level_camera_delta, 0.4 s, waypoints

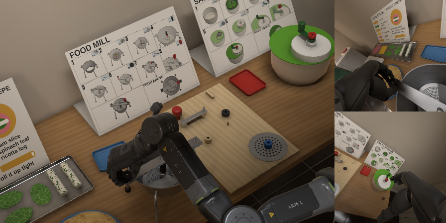R 459 907 1306, 0 100 0, -41 0 91, 96, tips 15 -12 123, 21 106 124, 4 106 125, -13 107 122, -28 104 102. L -180 1166 963, 0 100 -1, 100 0 -7, 19, tips 17 -29 124, 22 -64 125, 4 -61 125, -13 -56 122, -28 -58 109. Base. Camera 1350, -4 70 72, 100 6 0

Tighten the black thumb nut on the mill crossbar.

R500500499 L499500499501575499484t500471489i497518493m501510496r500500500l500500500 B500500500
